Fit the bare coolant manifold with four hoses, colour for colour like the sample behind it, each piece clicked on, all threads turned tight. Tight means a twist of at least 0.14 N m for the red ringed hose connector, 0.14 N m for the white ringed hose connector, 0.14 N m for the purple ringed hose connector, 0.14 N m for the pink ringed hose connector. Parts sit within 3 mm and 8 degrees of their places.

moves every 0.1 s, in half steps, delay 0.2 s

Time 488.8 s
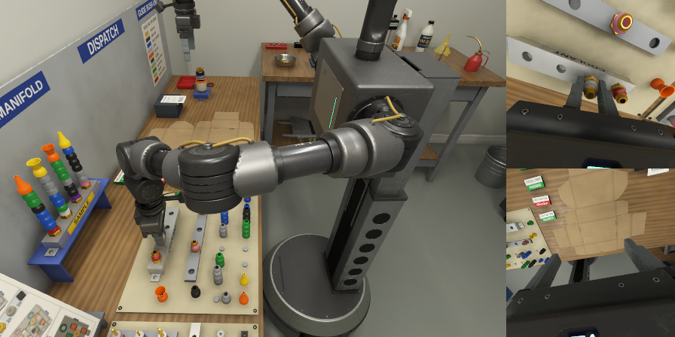C540 R447585506500600500497500600110e507516528 L439671372500600500514500401024e485580339

L502502499500598500500e498478507
L499502498500630500500
L499502498500638500500
L499500498500640500500
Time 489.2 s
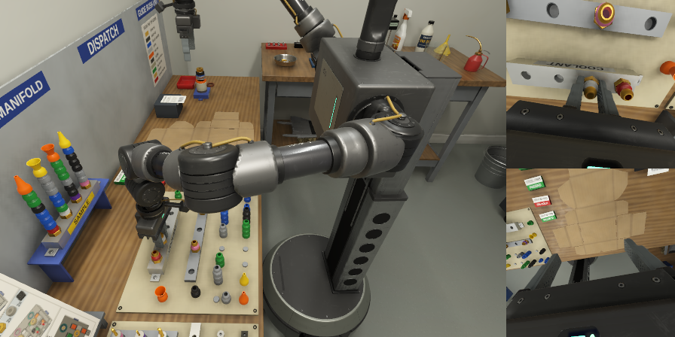C540 R447585505500600500497500600110e507515528 L439672372500600500466500406024e484577340

L499500498500638500500
L499500498500638500500
L499500498500640500500e499494506
L497500500500640500500e500504500
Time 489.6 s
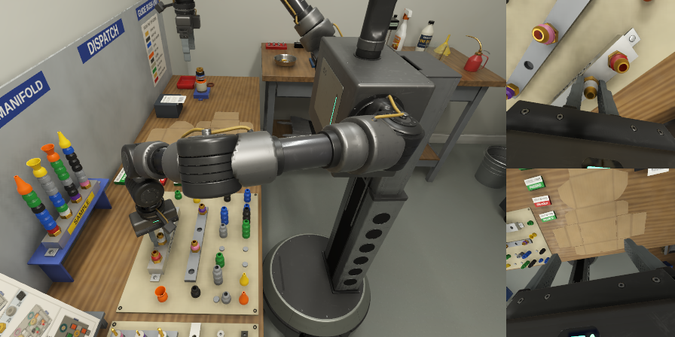C540 R447585506500600500497500600110e507515528 L439672372500600500405500468024e484573342

L497500500500638500500
L497500500500638500500e498502504
L497500500500638500500
L497500500500640500500e500502500
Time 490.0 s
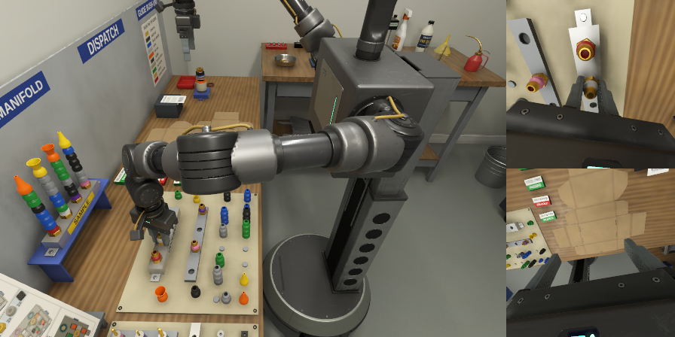C540 R447585505500600500497500600110e507515528 L438672372500600500416500554024e484572342

L496500501500638500500e500500500
L497500503500638500500e500502500
L497500503500638500500e498502504
L498500501500640500500e500500500
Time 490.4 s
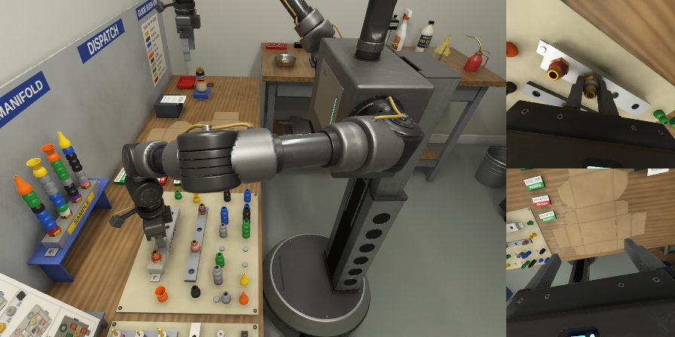C540 R447585506500600500497500600110e507516528 L438672372500600500490500599024e484573342

L498500501500638500500e500500500
L500500503500640500500e500500500
L500500503500640500500e500498500
L500500503500638500500e500500500
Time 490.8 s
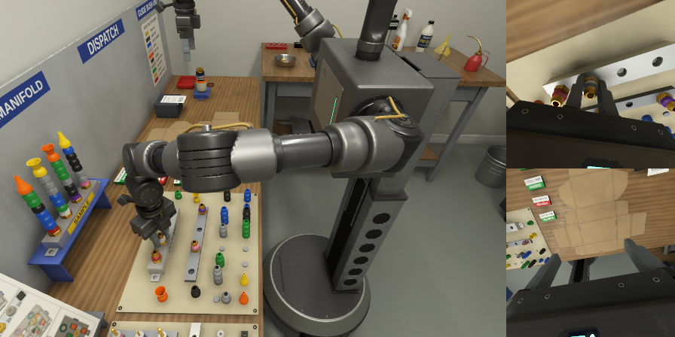C540 R447585506500600500497500600110e507516528 L438672372500600500572500570024e484573342

L501500502500640500500e500500500
L501500502500638500500e500500500
L501498502500630500500
L501498502500588500500
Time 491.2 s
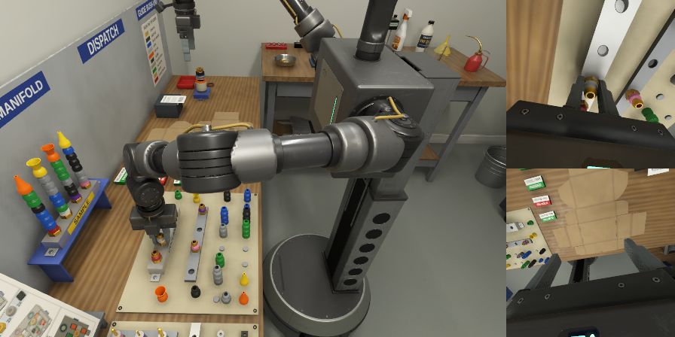C540 R447585505500600500497500600110e507516528 L439672372500600500599500488024e484573342

L501498502500542500500
hold
hold
hold
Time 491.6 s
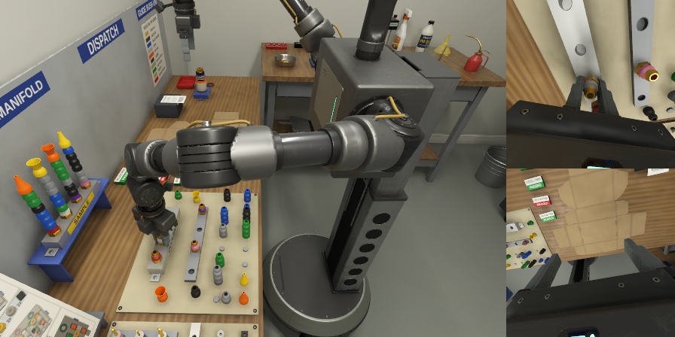C540 R447585505500600500497500600110e507516528 L439672372500600500587500450024e484571343

L500500503500500500512
hold
hold
L500500500
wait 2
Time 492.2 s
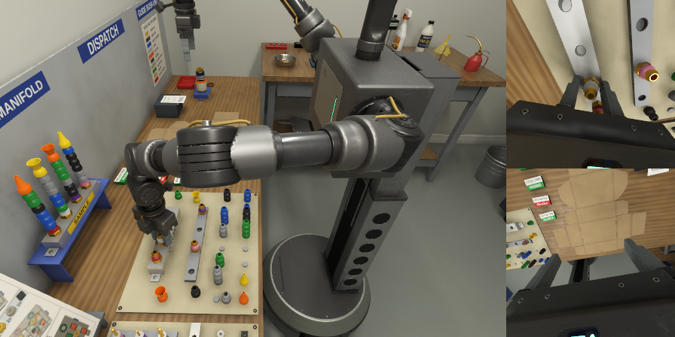C540 R447585506500600500497500600110e507516528 L439672373500600500587500450036e484571343

L500498500500472500500
L500498500500424500500
L497500500500382500500
L499502498500364500500
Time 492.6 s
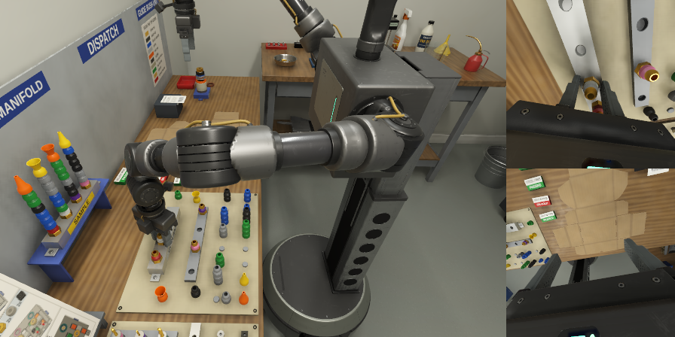C540 R447585506500600500497500600110e507516528 L439672373500600500591500459036e484572343

L499500498500362500500
L499500498500362500500
L499498498500362500500
L500500497500362500500e502516493
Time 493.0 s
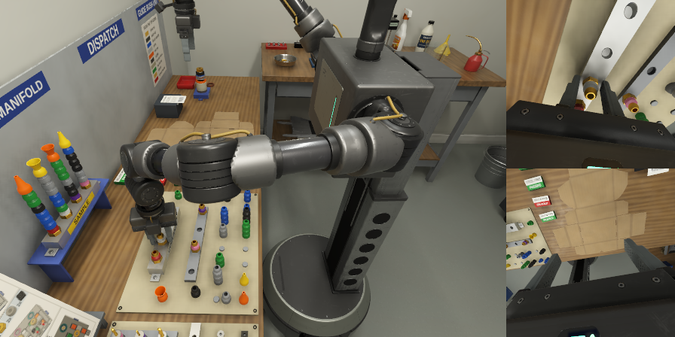C540 R447585506500600500497500600110e507516528 L438672372500600500591500542036e484578340

L500500497500362500500e502506496
L502500499500362500500e500496497
L500500500500362500500e500498500
L500500500500362500500e500498500
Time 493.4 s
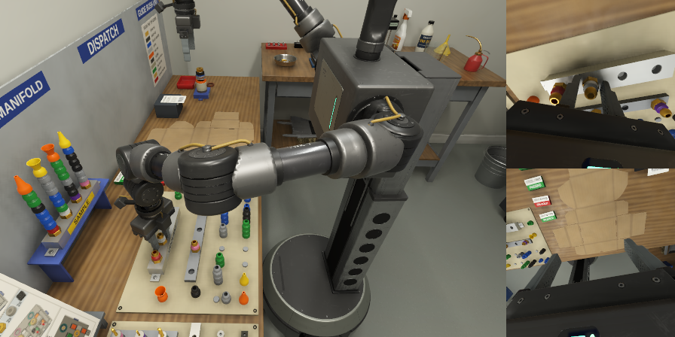C540 R447585506500600500497500600110e507516528 L438672372500600500524500597036e485580339

L500500500500362500500e500498500
L502500499500362500500
L503500500500362500500e500502497
Re500502497 L503500500500360500500e498496501
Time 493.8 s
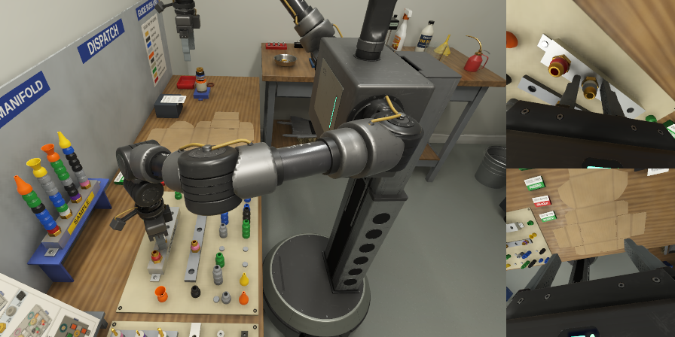C540 R447585506500600500497500600110e507515528 L438672372500600500439500579036e485580339

L500498500500362500500e500494500
L503502500499360498500e498502501
L498496501500362500500e499498498
L501500502500362500500e500498503
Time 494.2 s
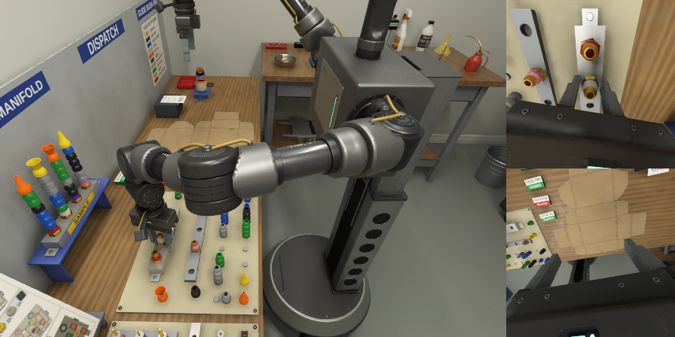C540 R447585506500600500497500600110e507516528 L439672372500600500400500502036e485580339

L501500502500360500500e499498498
L500500500500360500500e499500498
L500500500500370500500e500498503
L500500500500384500500
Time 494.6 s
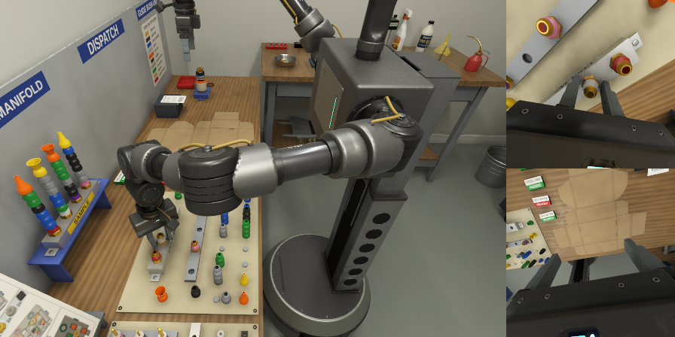C540 R447585506500600500497500600110e507516528 L439672372500600500436500423036e485580339

L500500500500418500482
L500500500500454500500
hold
hold
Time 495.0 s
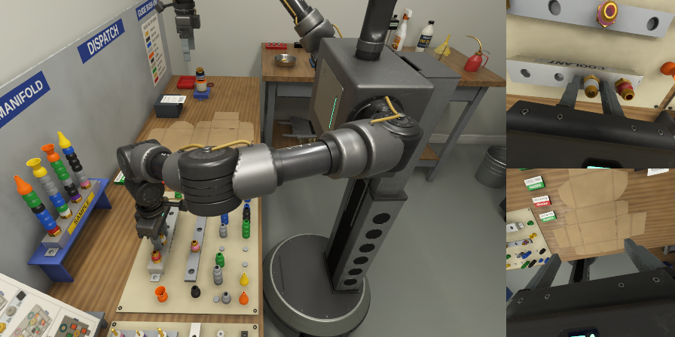C540 R447585506500600500497500600110e507516528 L439672372500600500498500400036e485581339

hold
hold
L500500500500528500492e498486501
L500500500502576499500
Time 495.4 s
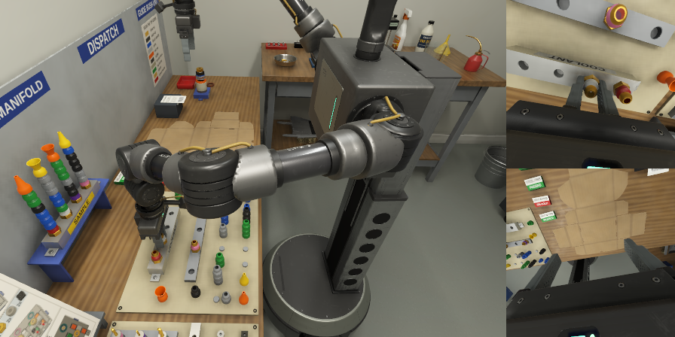C540 R447585506500600500497500600110e507516528 L438672372500600500501500400024e485581339

L500500500500616500500
L502500499500634500500
L502500499500638500500e499468508
L502500499500638500500
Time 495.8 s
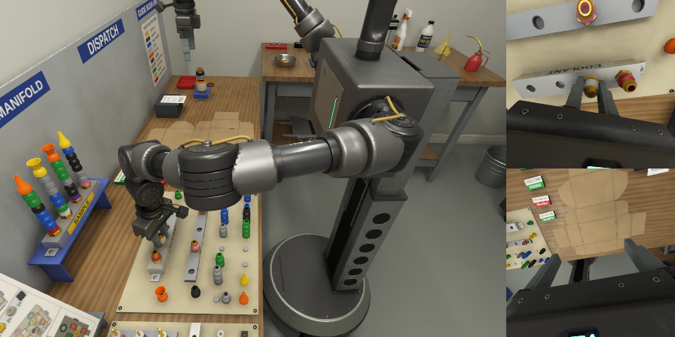C540 R447585506500600500497500600110e507516528 L438672372500600500443500418024e484578340

L502500499500640500500
L499500498500638500500e499486506
L499500498500638500500e500494503
L499500498500638500500e500504497
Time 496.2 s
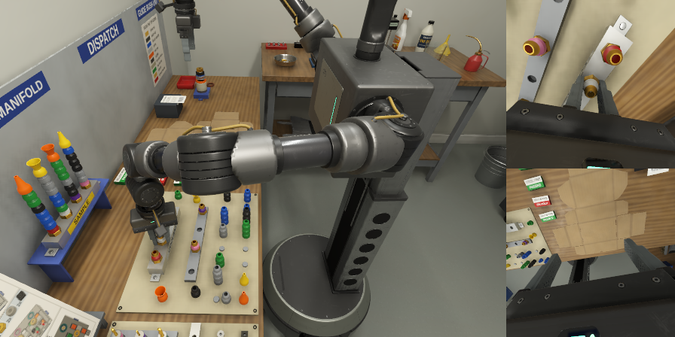C540 R447585506500600500497500600110e507516528 L439672372500600500400500494024e484573342

L499500498500638500500
L499500498500638500500e500500500
L499500498500638500500e500502500
L497500500500638500500e500506497
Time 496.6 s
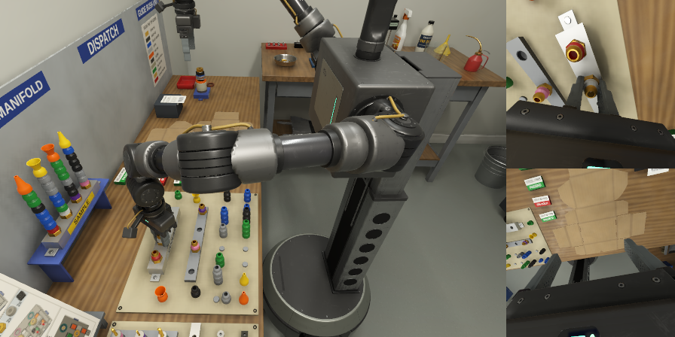C540 R447585506500600500497500600110e507516528 L439672372500600500433500574024e484572342

L497500500500640500500e500498500
L497500500500640500500e500500500
L497500500500640500500e500502500
L497500500500640500500e500502500
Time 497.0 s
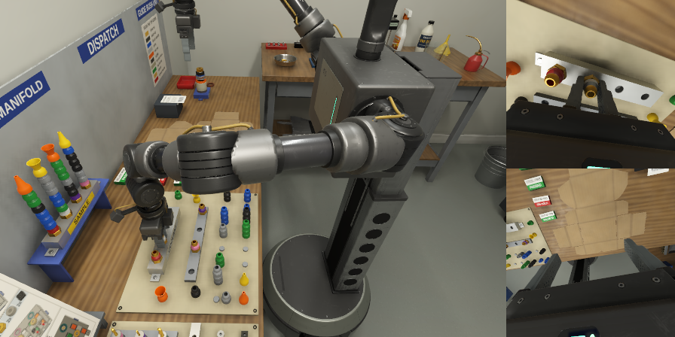C540 R447585505500600500497500600110e507516528 L439672372500600500515500599024e484573342

L497500500500640500500e500500500
L497500500500640500500e500498500
L498500501500640500500e500498500
L498500501500638500500e500500500
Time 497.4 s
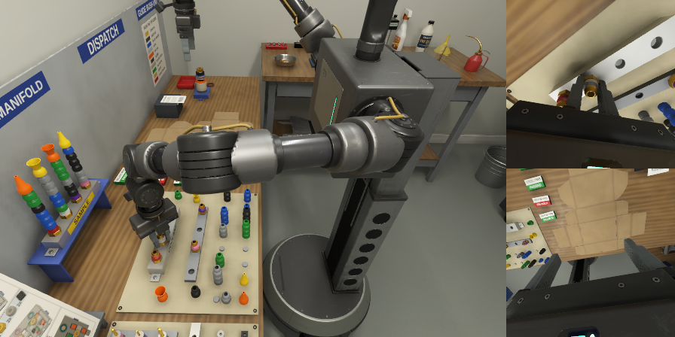C540 R447585505500600500497500600110e507516528 L439672372500600500587500549024e484573342

L498500501500630500500
L498500501500616500500
L500500503500582500500
L500500503500546500500
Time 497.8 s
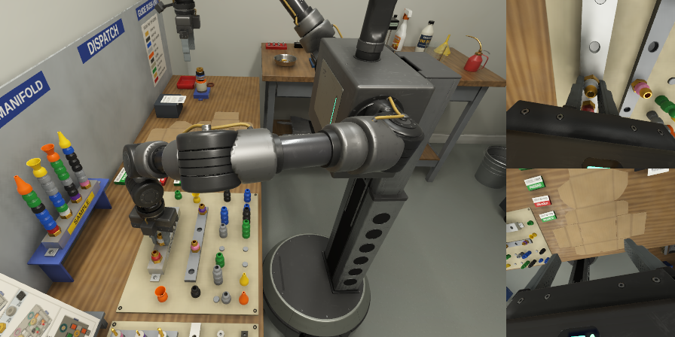C540 R447585505500600500497500600110e507516528 L439672372500600500595500469024e484571343

hold
hold
hold
L500500503500500500512
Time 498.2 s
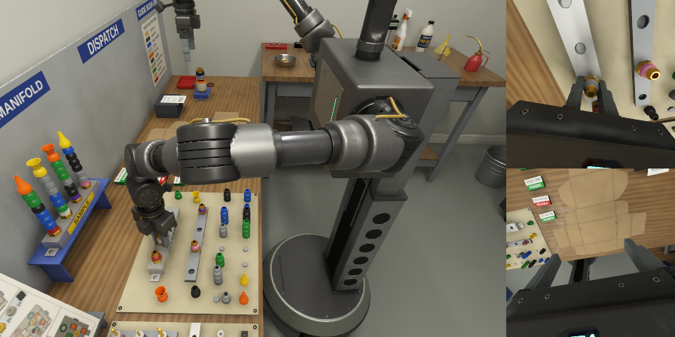C540 R447585505500600500497500600110e507516528 L439672372500600500587500451024e484570344

hold
hold
hold
L502500499500490500500
L502500499500450500500
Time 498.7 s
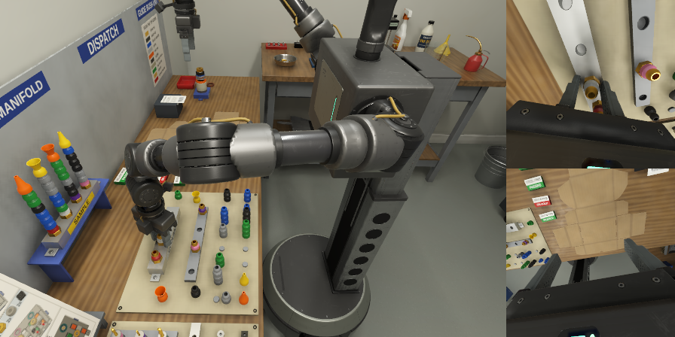C540 R447585506500600500497500600110e507516528 L438672372500600500587500450036e484570344

L502500499500402500500
L499500498500372500500
L499498498500362500500
L500500500500360500500
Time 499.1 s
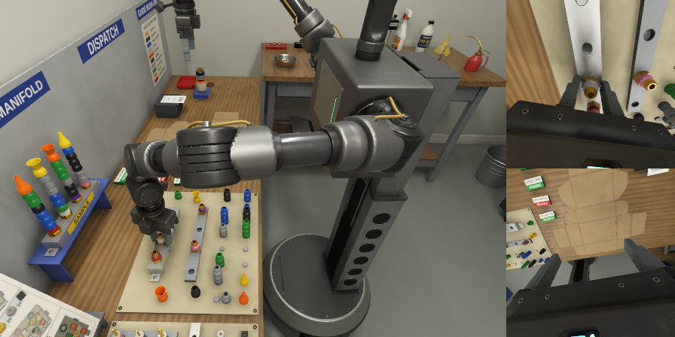C540 R447585506500600500497500600110e507516528 L439672372500600500599500487036e484574342

L500500500500362500500
L500500500500362500500
L502500499500360500500e502514490
L502500499500362500500
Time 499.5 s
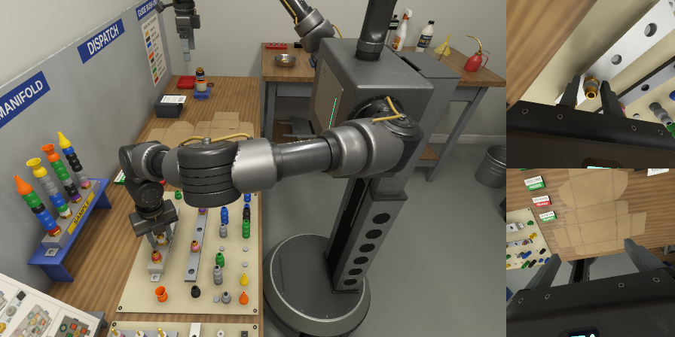C540 R447585506500600500497500600110e507516528 L438672372500600500572500570036e484580340

L500500500500362500500e500496500
L501500502500362500500e501498502
L500498500500362500500e498496504
Re500502497 L501500502500362500500e500502503
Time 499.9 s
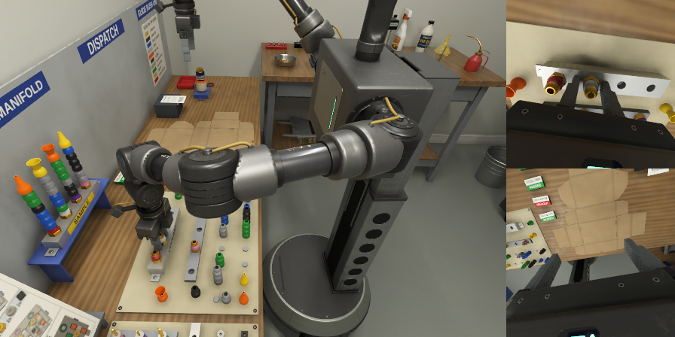C540 R447585505500600500497500600110e507515528 L438672372500600501490499600036e485580339

L498498501500360500500e501496504
L503504500499362498500e498504501
L500496500500360500500e501498502
L500498500500360500500e500500500
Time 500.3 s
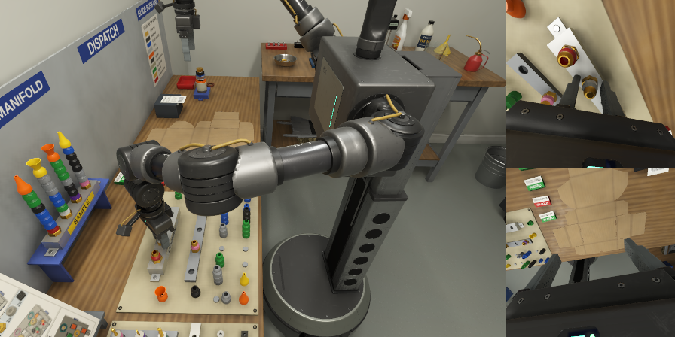C540 R447586506500600500497500600110e507516528 L439673372500600500417500555036e485580339

L500500500500362500500e500496503
L500502500500362500500
L500498500500362500500e500500497
L502502499500360500500e500498500
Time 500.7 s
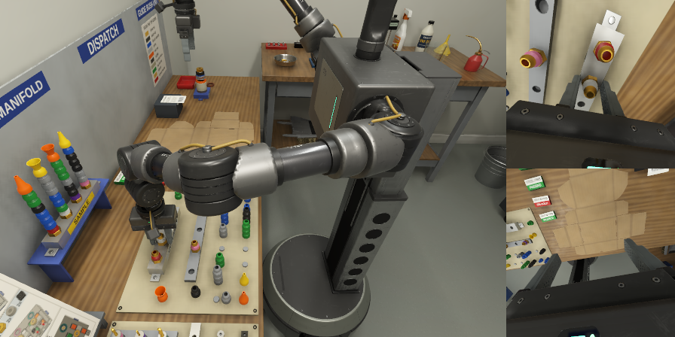C540 R447585506500600500497500600110e507516528 L438672372500600500405500469036e485580339

L500498500500364500500
L501498502500376500500e500498503
L501500502502398499482e500500500
L500500500500436500500
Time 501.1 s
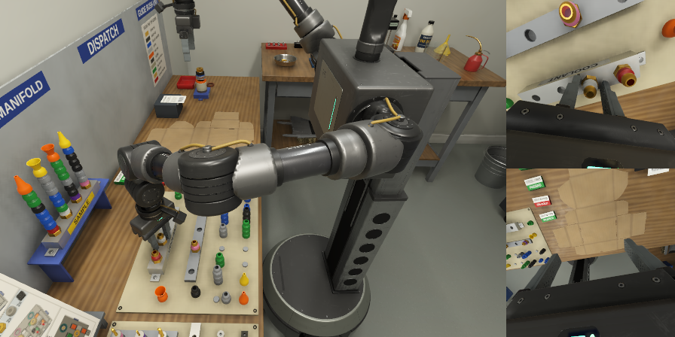C540 R447585506500600500497500600110e507516528 L438672372500600500464500407036e485581339

hold
hold
L500500500500508500500
L500500500500550500492
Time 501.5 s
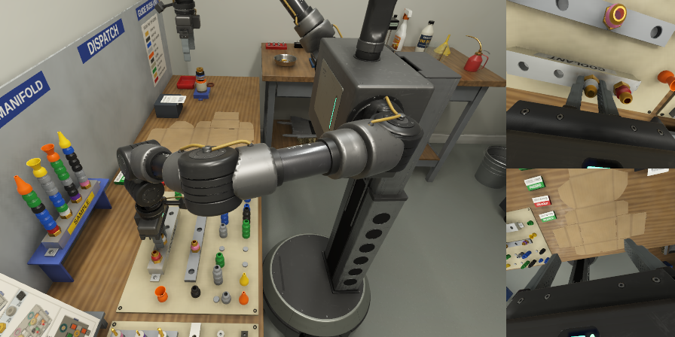C540 R447585505500600500497500600110e507516528 L438672372500600500501500400024e485580339

L500500500500598500500e498478507
L500500500500630500500
L500500500500636500500
L500500500500638500500e499468511
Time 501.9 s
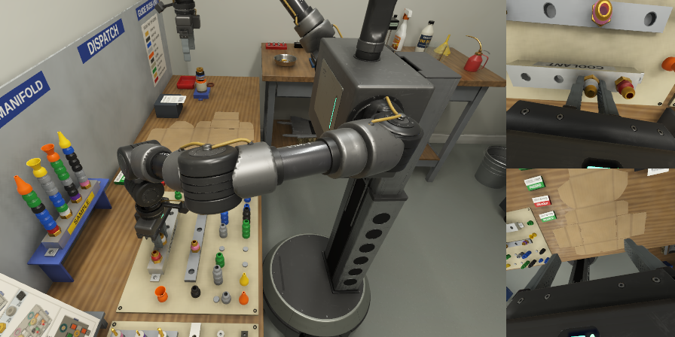C540 R447585506500600500497500600110e507515528 L438672372500600500462500407024e484577340

L500500500500638500500
L499500498500638500500e499482508
L499500498500640500500e500498500
L499500498500638500500e500504497
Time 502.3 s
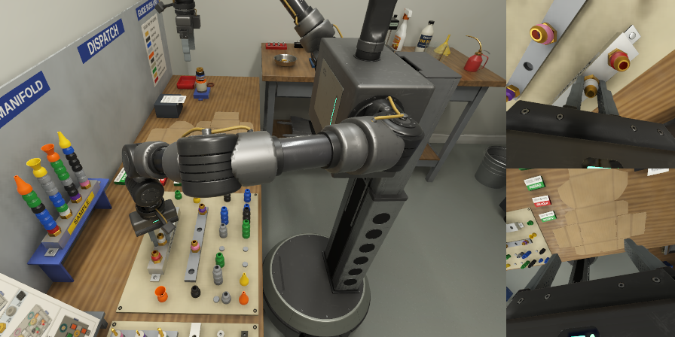C540 R447585506500600500497500600110e507516528 L439672372500600500404500471024e484573342

L499500498500640500500e500504497
L499500498500638500500
L499500498500638500500e500502500
L499500498500638500500e500502500
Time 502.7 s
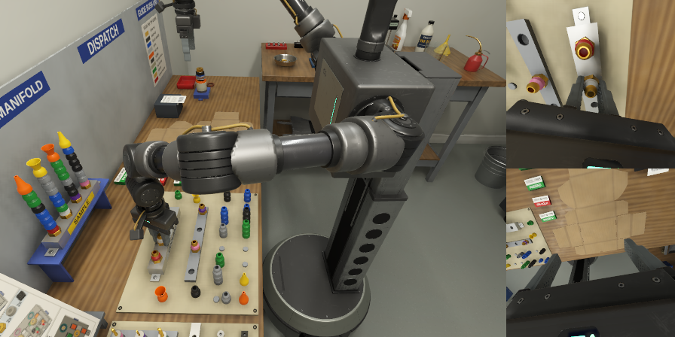C540 R447585506500600500497500600110e507516528 L439672372500600500418500557024e484573342

L497500500500638500500e500506497
L497500500500638500500e500498500
L497500500500638500500e500498500
L497500500500638500500e500496503
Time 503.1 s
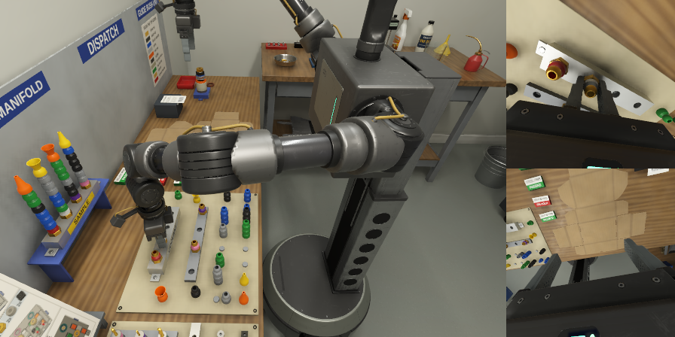C540 R447585505500600500497500600110e507516528 L439672372500600500493500600024e484573342

L497500500500640500500e500500500
L497500500500640500500e500502500
L498500501500638500500e500500500
L498500501500640500500e500502500
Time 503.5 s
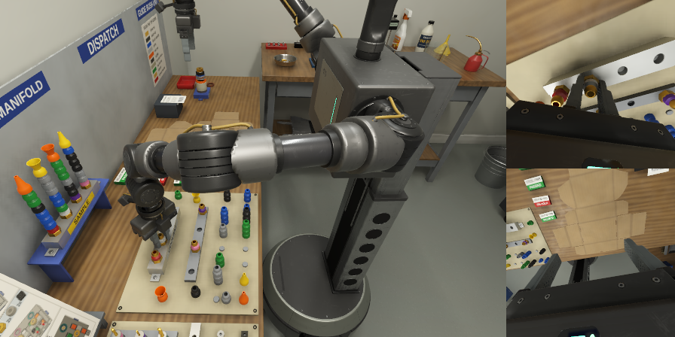C540 R447585506500600500497500600110e507516528 L439673372500600500574500568024e484573342

L498500501500636500500
L498500501500624500500
L498500501500602500500
L498500501500564500500
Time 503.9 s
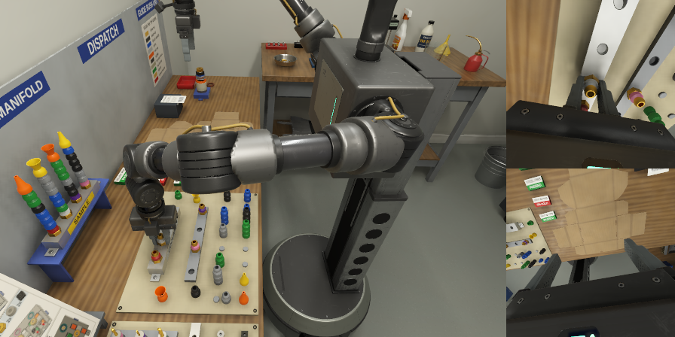C540 R447585505500600500497500600110e507516528 L439673372500600500599500486024e484571343

hold
hold
hold
hold
